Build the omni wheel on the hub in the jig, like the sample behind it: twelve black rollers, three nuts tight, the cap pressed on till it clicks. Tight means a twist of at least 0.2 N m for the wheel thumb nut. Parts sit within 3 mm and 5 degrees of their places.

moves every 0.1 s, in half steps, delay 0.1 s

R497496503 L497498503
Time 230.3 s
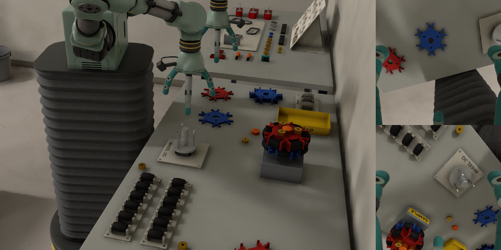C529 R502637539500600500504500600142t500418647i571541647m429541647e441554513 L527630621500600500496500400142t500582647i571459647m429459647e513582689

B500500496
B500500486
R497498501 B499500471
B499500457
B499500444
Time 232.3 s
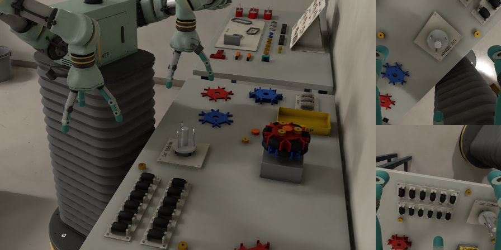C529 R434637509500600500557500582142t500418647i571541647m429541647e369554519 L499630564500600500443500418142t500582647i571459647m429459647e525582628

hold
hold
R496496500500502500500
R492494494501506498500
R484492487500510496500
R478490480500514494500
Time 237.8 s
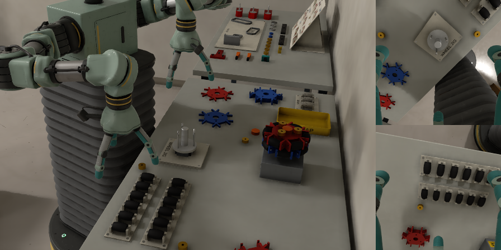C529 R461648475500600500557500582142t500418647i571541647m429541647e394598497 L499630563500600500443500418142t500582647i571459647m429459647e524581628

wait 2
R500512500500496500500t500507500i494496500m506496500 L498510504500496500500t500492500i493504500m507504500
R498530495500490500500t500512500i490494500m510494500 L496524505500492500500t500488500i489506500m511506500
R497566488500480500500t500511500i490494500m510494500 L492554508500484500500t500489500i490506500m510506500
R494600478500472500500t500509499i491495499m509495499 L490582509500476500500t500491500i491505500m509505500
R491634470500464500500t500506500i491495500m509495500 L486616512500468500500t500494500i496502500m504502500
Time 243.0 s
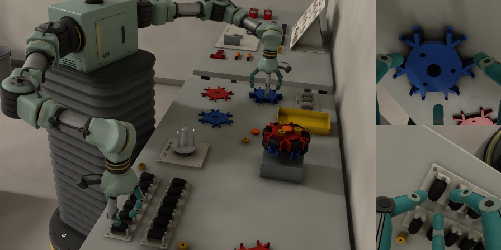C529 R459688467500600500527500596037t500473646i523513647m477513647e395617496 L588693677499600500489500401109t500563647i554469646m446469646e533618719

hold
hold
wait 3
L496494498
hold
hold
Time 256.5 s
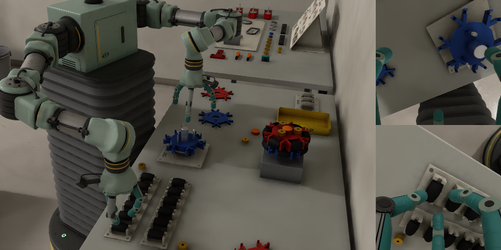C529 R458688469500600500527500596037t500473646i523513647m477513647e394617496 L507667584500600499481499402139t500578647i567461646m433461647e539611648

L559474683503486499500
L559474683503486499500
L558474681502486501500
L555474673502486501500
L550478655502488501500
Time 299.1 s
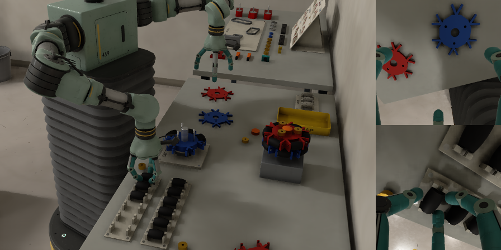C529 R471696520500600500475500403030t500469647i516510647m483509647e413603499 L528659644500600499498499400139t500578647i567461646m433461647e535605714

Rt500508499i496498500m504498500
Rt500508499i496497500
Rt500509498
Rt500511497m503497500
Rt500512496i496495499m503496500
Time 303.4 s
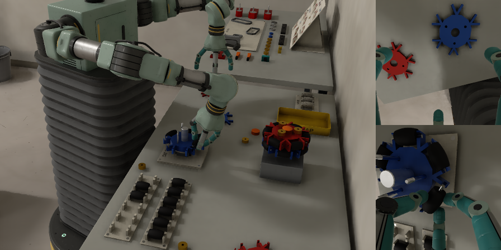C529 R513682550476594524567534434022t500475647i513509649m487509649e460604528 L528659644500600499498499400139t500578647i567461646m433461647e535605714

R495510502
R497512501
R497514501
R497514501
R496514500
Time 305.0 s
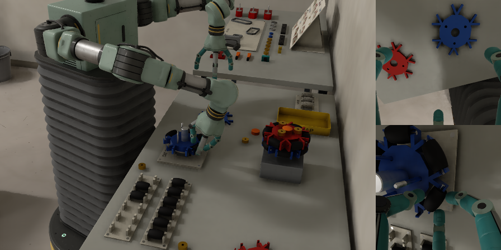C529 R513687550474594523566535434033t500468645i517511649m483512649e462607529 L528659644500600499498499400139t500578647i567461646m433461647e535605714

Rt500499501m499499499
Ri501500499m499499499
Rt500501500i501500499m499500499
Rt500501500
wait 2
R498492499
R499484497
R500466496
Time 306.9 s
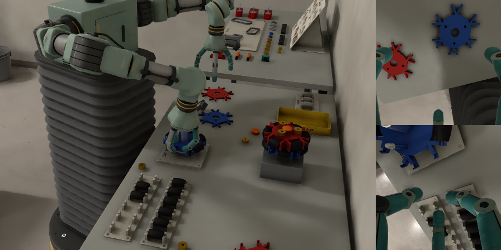C529 R492675529487598512528515405034t500466646i518510647m482511647e438593511 L528659644500600499498499400139t500578647i567461646m433461647e535605714

R370546397476580485500
R389548414481568488500
R411552432486554487500
R441556455490538492500
R465556474
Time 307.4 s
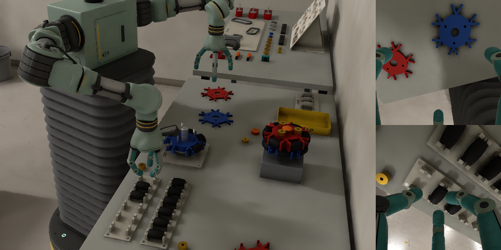C529 R471685511498600502483502402034t500466646i518510647m482511647e410597499 L528658644500600499498499400139t500578647i567461646m433461647e535605714

R483554489496512498500
R491546496
R496536500
R497524501
hold
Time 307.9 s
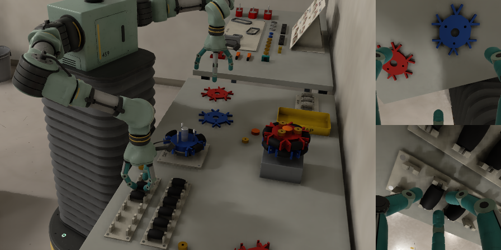C529 R468694508500600500475500403034t500466646i518510647m482511647e406602497 L528659644500600499498499400139t500578647i567461646m433461647e535605714

hold
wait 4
R499498502
R501498503
hold
hold
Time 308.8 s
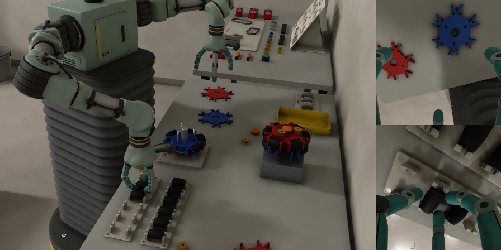C529 R468696508500600500475500403034t500466646i518510647m482511647e407604497 L528659644500600499498499400139t500578647i567461646m433461647e535605714

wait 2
Rt500506501i496498501m503498501
hold
Rt500507500m504498500
Rt500507499i495497499m505497499
Rt500509498i494496498m506496498
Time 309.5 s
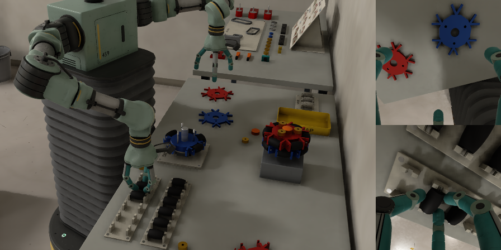C529 R469696509500600500475500403027t500471647i515509648m485509648e407604497 L528659644500600499498499400139t500578647i567461646m433461647e535605714

Rt500509498i494496497
Rt500510498i493495497m506495498
Rt500511497i493494496m506494497
Rt500512496i493493496m506493496
Rt500514495
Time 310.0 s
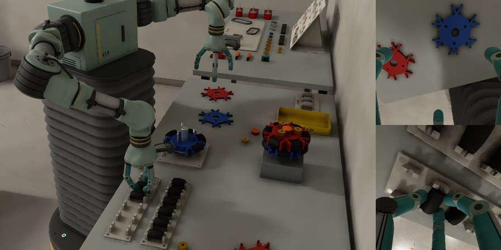C529 R469696509500600500475500403023t500474648i513509648m486509648e407604497 L528659644500600499498499400139t500578647i567461646m433461647e535605714

Rt500514494i494492496m506492496
hold
hold
R498496499
R497492501
R497482501
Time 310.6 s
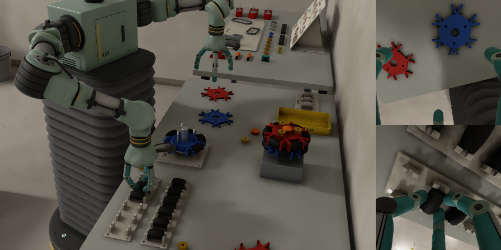C529 R469696509500600500475500403023t500474647i513508648m486509648e407604497 L528659644500600499498499400139t500578647i567461646m433461647e535605714

R500470504e501480503
R509456515504500500500e505474504
R520446530510500498500e515474506
R540436554517500496500
R559432577522500494500
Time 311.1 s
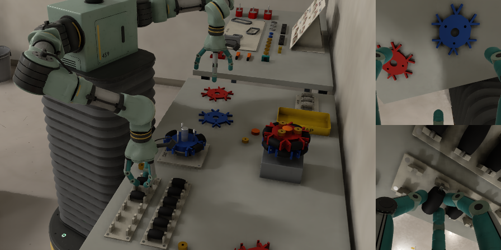C529 R470691510500600501475501403023t500474647i513508648m486509648e407600498 L528659644500600500498500400139t500578647i567461646m433461647e535606714

R579438601531500493500
R594448618536500491500
R597466625539500490500
R592480621534500491500
R573496605529500493500
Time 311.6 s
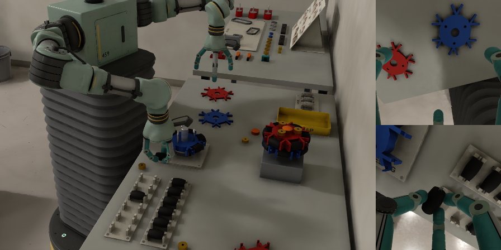C529 R484680528504598519476520405023t500474647i513508648m486509648e417599500 L528659644500600499498499400139t500578647i567461646m433461647e535606714

R555508586522500494500
R533514560
R517516537508500497500
R507510520
hold
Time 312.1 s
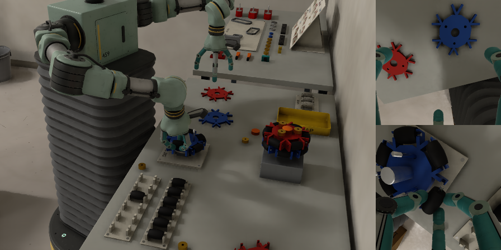C529 R495681544507594533477534409023t500474647i513509648m486509648e427605503 L528659644500600499498499400139t500578647i567461646m433461647e535606714

hold
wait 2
R498500499
hold
R498504499
R498506499
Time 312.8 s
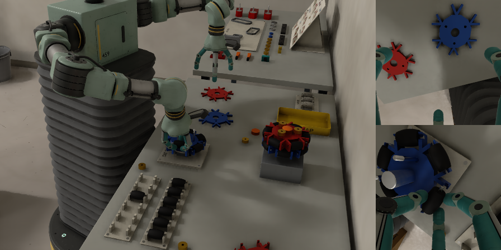C529 R496682545508594533477534409023t500474647i513509648m486509648e427606503 L528659644500600499498499400139t500578647i567461646m433461647e535606714

R498510499
R498512499
R498514499
R497514501
R497514501
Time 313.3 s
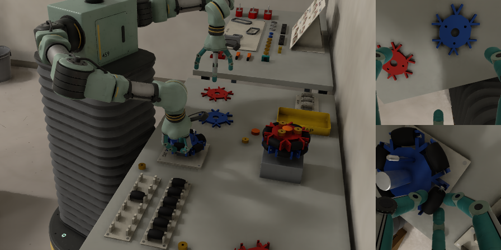C529 R496685545508594533477534409023t500474647i513509648m486509648e427607503 L528659644500600499498499400139t500578647i567461646m433461647e535606714

R497512501
hold
hold
hold
hold
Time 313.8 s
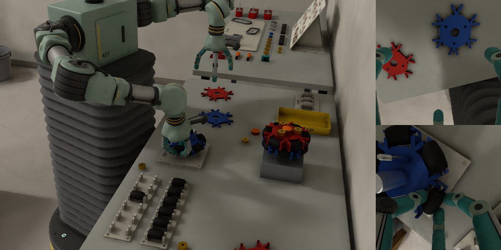C529 R496687545508594533477534409023t500474647i513509648m486509648e428609503 L528659644500600499498499400139t500578647i567461646m433461647e535606714

Rt500493500i504502500m498501500
Rt500495499m496502500
Rt500496498m496502500
R497498501t500493499i503502500m496502500
Rt500495501i501501500m499500500
Rt500497501
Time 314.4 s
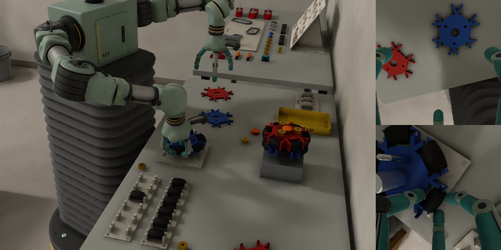C529 R496687545508594533477534409032t500468646i517511648m483511648e428609503 L528659644500600499498499400139t500578647i567461646m433461647e535606714

Ri500500499m500499499
Rt500501500
Ri501500499
hold
hold
R498490499
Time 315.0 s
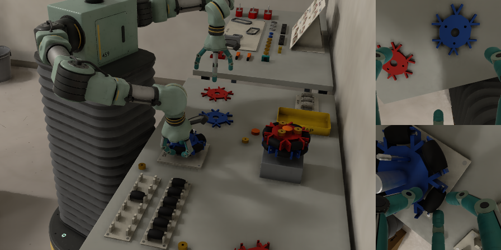C529 R496687545508594533477534409035t500466647i518511647m482510647e428609503 L528659644500600499498499400139t500578647i567461646m433461647e535606714

R497480497
R495456491
R493434486498500499500
R484420471496500500500e482446497
R471422455491500501500
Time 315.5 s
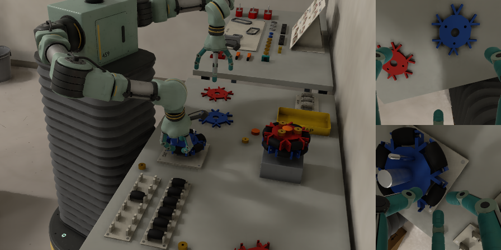C529 R495681544508594533477534409035t500466647i518511647m482510647e426606503 L528659644500600499498499400139t500578647i567461646m433461647e535606714

R449446424485500505500
R430476399478500506500
R413506372473500508500
R403526359468500508500
R400538351468500508500
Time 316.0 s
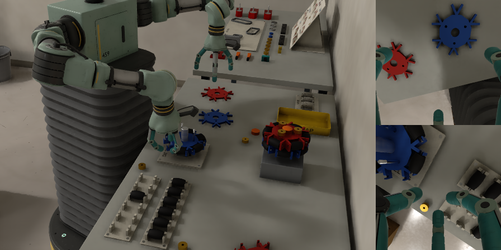C529 R485675527506597522476523406035t500466647i518511647m482510647e417597500 L528659644500600499498499400139t500578647i567461646m433461647e535606714

R401544354468500508500
R411548371471500507500
R426550393475500507500
R449554426482500506500e478516495
R467558456488500503500
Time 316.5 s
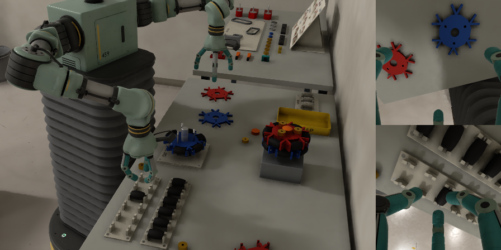C529 R469683502501600504475504403035t500466647i518511647m482510647e403598497 L528659644500600499498499400139t500578647i567461646m433461647e535606714

R483558480
R492554492
R496542498
R497530501
R497518501
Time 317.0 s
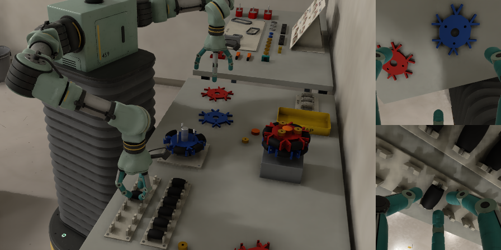C529 R466694497500600500475500403035t500466647i518511647m482510647e402602497 L528659644500600499498499400139t500578647i567461646m433461647e535606714

hold
hold
R499498502
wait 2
Rt500507501i497498501m504498501
hold
Rt500508500i497498500
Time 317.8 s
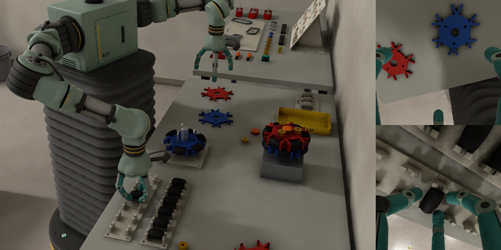C529 R466696497500600500475500403033t500467647i518511647m483510647e403604497 L528659644500600499498499400139t500578647i567461646m433461647e535606714

Rt500508499i496497500m506497499
Rt500511497i495497499m506496498
Rt500512496m506496497
Rt500513495i495496499
Rt500514494
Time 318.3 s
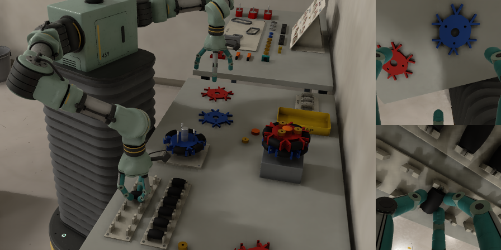C529 R466695498500600500475500403023t500474648i514509648m486509648e403604497 L528659644500600499498499400139t500578647i567461646m433461647e535606714

Rt500514494i495494498
R498498499500500500500t500514494i494492496
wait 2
R496496498
R498492499
R497482501
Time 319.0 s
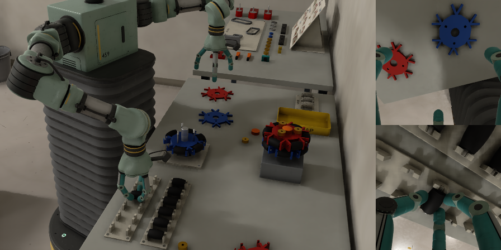C529 R466696498500600500475500403023t500475647i513509648m486510648e403604497 L528659644500600499498499400139t500578647i567461646m433461647e535606714

R498470504500502500500
R501452518501508498500
R505440539502518494500t500503500
R514436575505536489500t500504500
R521440609507554483500t500506500
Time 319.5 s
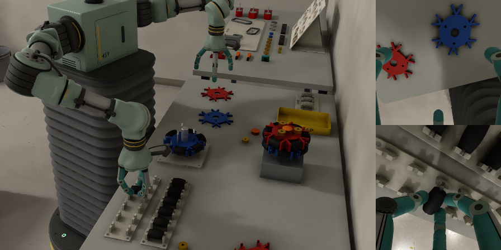C529 R466690499501600500472501404023t500475647i513509648m487510648e401601497 L528659644500600500498500400139t500578647i567461646m433461647e535606714

R526448639511570479500t500510498i495494497
R530456660516580477500t500513496i495495497m504496498
R533464670521586476500t500514494i495496497e529508503
R532468676525588476500e544518503
R536476673527586477500e564524507
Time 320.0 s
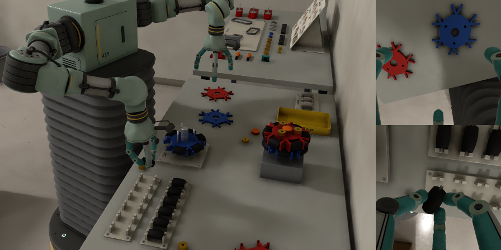C529 R472681524514599504437512424022t500475648i513509648m487510648e401600497 L528659644500600499498499400139t500578647i567461646m433461647e535606714

R535486664528582479500
R537502639527568483500
R534514610523554486500
R530520573517534490500
R521520543
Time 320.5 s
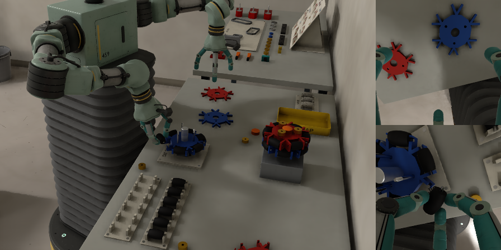C529 R479679552530595508411531465023t500476647i513511648m487511648e414606499 L528659644500600499498499400139t500578647i567461646m433461647e535606714

R513514521505508498500
R505508509
hold
hold
hold
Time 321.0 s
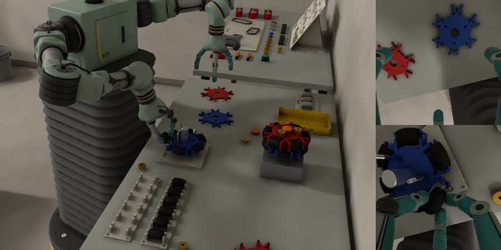C529 R482682558532594510409534474023t500477647i513511648m487511648e419610500 L528659644500600499498499400139t500578647i567461646m433461647e535606714

hold
R498500499498502499500
R500500500
R500504500496504498500
R500506500
R498510499
R498512499
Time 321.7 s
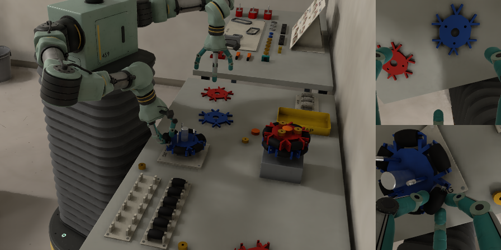C529 R483683558533594508409534475023t500477647i513511648m487511648e420611500 L528659644500600499498499400139t500578647i567461646m433461647e535606714

R498514499
R497514501
R497512501
R497510501
hold
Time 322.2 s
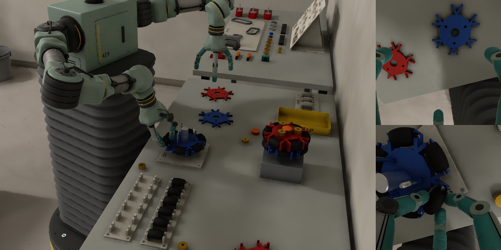C529 R483686558533594507409534475023t500477647i513511648m487511648e421613501 L528659644500600499498499400139t500578647i567461646m433461647e535606714

hold
hold
hold
hold
Rt500493500i502501500m498501500
Rt500495498i503502500m497502500
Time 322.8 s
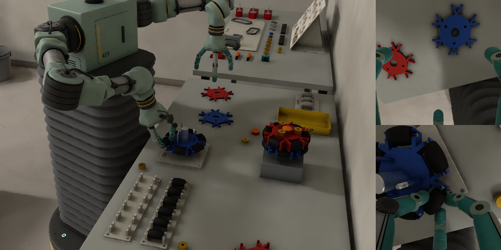C529 R483687558533594507409534475023t500476647i513511648m487511648e421614501 L528659644500600499498499400139t500578647i567461646m433461647e535606714

Ri504502500m496502500
Rt500494499
Rt500493501i501500500m499500500
Rt500495501i501499499m499498499
Ri501498499
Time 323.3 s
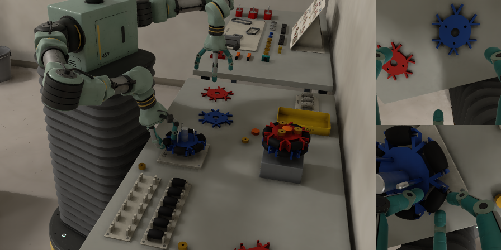C529 R483687558533594507409534475035t500467646i517512648m483513648e421614501 L528659644500600499498499400139t500578647i567461646m433461647e535606714

Rm499498499
hold
hold
R494488500 L499512493
R489476495 L501530483
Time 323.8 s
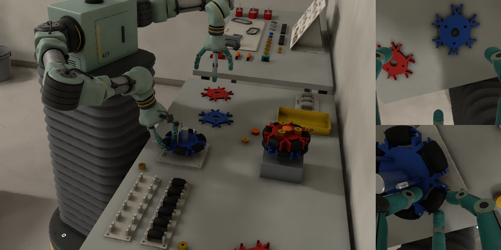C529 R483687558533594507409534475035t500466646i518511647m483511647e421614501 L528659644500600499498499400139t500578647i567461646m433461647e535606714

R478454486 L505564463
R469438472499500502500 L509596447
R458430441498500504500e420444479 L511626433
R447434408499500508500e394444479 L511646427
R441444373497500512500e371452481 L510646435
